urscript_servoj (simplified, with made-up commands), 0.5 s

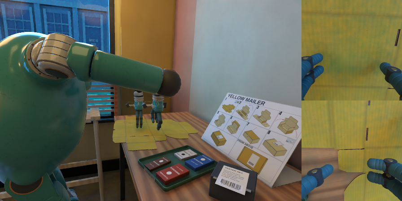R joints 78 42 -69 90 78 -79 -5, 500 -83 83, 5 11 -99, 37 92 12, 53, tips 0 -39 138, 12 31 131, -12 31 131. L joints 80 41 -78 82 80 -76 -58, 509 126 36, 0 1 -100, 44 90 1, 97, tips 0 58 146, 12 -57 147, -12 -57 147. Torso joints 472. Base. Camera -39 -792 401, 56 80 -20, 82 -57 3
right: servoj([1.3663, 0.7338, -1.2078, 1.5693, 1.3529, -1.3702, -0.0872])
right: rq_move(149)
right: set_thumb([0.000, -0.039, 0.138])
right: set_index([0.012, 0.031, 0.131])
right: set_middle([-0.012, 0.031, 0.131])
left: servoj([1.3956, 0.7200, -1.3689, 1.4312, 1.3897, -1.3282, -1.0086])
left: rq_move(59)
left: set_thumb([0.000, 0.058, 0.146])
left: set_index([0.012, -0.057, 0.147])
left: set_middle([-0.012, -0.057, 0.147])
set_torso([0.472])
set_base([0.000, 0.000, 0.0000])

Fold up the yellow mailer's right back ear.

right: servoj([1.2630, 0.7078, -1.2296, 1.4738, 1.2810, -1.2561, -0.1218])
right: rq_move(168)
right: set_thumb([0.000, -0.032, 0.130])
right: set_index([0.012, 0.028, 0.130])
right: set_middle([-0.012, 0.028, 0.130])
left: servoj([1.3954, 0.7207, -1.3685, 1.4321, 1.3903, -1.3281, -1.0079])
left: rq_move(53)
left: set_thumb([0.000, 0.059, 0.145])
left: set_index([0.012, -0.058, 0.146])
left: set_middle([-0.012, -0.058, 0.146])
set_base([0.000, 0.000, -0.0002])
